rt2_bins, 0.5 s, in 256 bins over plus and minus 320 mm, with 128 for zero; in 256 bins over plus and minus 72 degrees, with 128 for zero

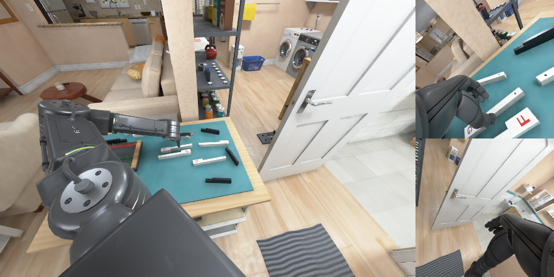R 517 -217 1413, 0 0 -100, 100 0 0, 81, tips 13 -10 103, 18 89 104, 3 90 105, -11 90 102, -24 88 86. L 380 506 882, 0 0 -100, -54 -84 0, 31, tips 12 -17 104, 18 -61 105, 3 -61 105, -10 -62 102, -23 -63 92. Base. Head 42 46. Camera 112 55 1432, 52 46 -72, 67 -74 0

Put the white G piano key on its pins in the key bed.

0 128 128 128 128 128 128 0 128 128 128 128 128 128 128 128 128 128 128 128 128 128 128 127 129 116 129 129 129 189 128 125 128 128 130 128 128 130 128 128 130 128 128 130 128 128 128 128 128 128
